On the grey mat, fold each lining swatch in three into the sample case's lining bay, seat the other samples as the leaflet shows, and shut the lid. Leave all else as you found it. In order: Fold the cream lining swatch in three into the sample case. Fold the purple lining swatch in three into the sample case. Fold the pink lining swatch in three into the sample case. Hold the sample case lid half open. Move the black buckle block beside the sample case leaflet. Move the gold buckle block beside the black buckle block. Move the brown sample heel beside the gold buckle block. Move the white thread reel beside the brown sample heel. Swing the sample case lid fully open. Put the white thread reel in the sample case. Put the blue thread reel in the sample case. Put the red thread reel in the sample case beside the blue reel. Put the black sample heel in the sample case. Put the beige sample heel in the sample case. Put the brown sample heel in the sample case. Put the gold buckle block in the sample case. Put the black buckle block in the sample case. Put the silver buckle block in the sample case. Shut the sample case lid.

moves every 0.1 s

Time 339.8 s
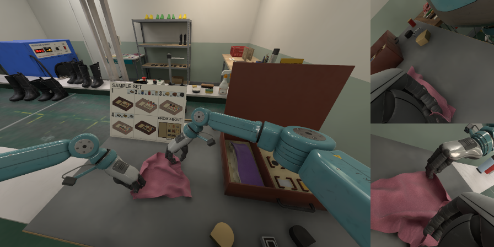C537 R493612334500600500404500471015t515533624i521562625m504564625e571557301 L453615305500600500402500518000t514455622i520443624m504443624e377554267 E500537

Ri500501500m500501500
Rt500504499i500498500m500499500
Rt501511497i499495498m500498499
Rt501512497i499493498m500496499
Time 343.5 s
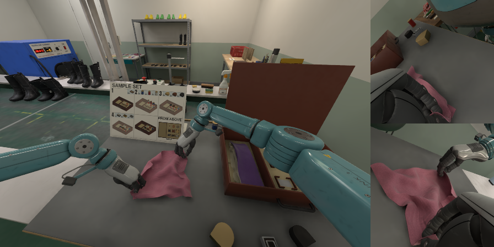C537 R502613342500600499411500454000t516543622i521556624m504559624e565558302 L453615305500600500402500518000t514455622i520443624m504443624e377554267 E500537

R504501504500497500500
R504501504
R503502503500498500500
R504502503500497500500
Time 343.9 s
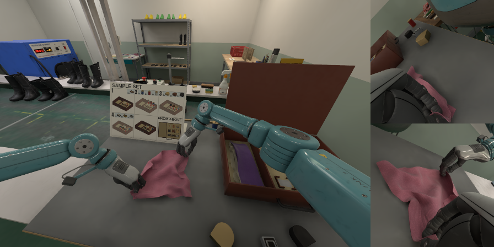C537 R504614344500600499413500451000t516543622i521556624m504559624e562558302 L453615305500600500402500518000t514455622i520443624m504443624e377554267 E500537

R504502504500497499500
R504502504501497499500
R504503503501497500500
R504503503500497500500
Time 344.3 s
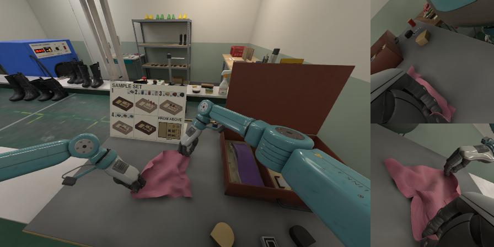C537 R506615345500600500415500447000t516543622i521556624m504559624e560557302 L453615305500600500402500518000t514455622i520443624m504443624e377554267 E500537

R503502503500497500500
R503501503500498500500
hold
L500500500
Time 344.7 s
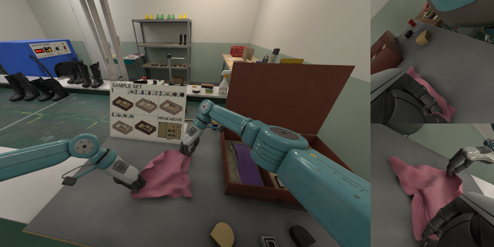C537 R507615346500600500417500444000t516543622i521556624m504559624e556557302 L453615305500600500402500518000t514455622i520443624m504443624e377554267 E500537

hold
hold
hold
hold
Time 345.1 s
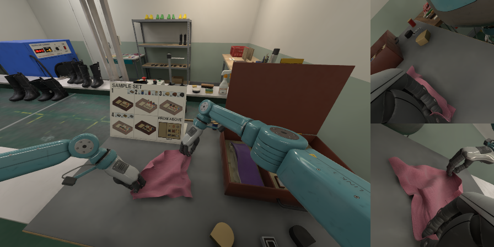C537 R507615346500600500417500444000t516543622i521556624m504559624e556557302 L453615305500600500402500518000t514455622i520443624m504443624e377554267 E500537

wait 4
Li500507498
Lt502494498
Lt502497499i500505499m500501500
Lt501504501i500501500m500499501
L500501500t501509502i500497500m500498501
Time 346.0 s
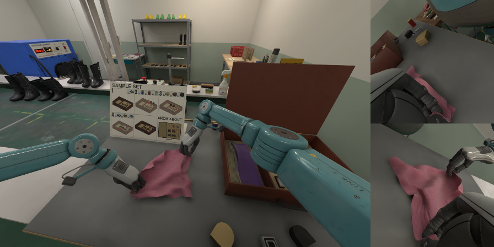C537 R507615346500600500417500444000t516543622i521556624m504559624e556557302 L453615305500600500402500518000t514457622i521444625m504443624e377554267 E500537

Lt501510502m500498501
Li500497501
Lt500505501i500497501m500498501
Lt500502500m500498500
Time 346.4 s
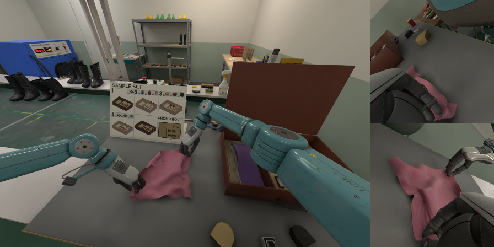C537 R507615346500600500417500444000t516543622i521556624m504559624e556557302 L453615305500600500402500518011t515467625i521440626m504440625e377554267 E500537

Lm500498500
L500501500t500502500i500498500m500497500
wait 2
Lt500502500i500499500m500499500
Lt500502500i500498500m500498500
L500501500t500502500
